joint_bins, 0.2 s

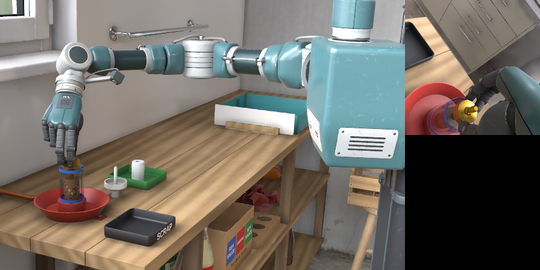R joints 86 40 -86 71 118 -72 -66, 609 -124 125, 3 -1 -100, -2 100 -1, 23, tips 17 28 124, 23 69 125, 5 64 124, -10 43 56, -22 42 51. Torso joints 624. Base. Camera 307 1106 502, 1 -97 -25, -100 -2 4

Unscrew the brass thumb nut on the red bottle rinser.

132 103 125 88 139 79 58 21 128 130 126 128 127 128 128 127 128 128 128 128 128 128 128 127 128 128 128
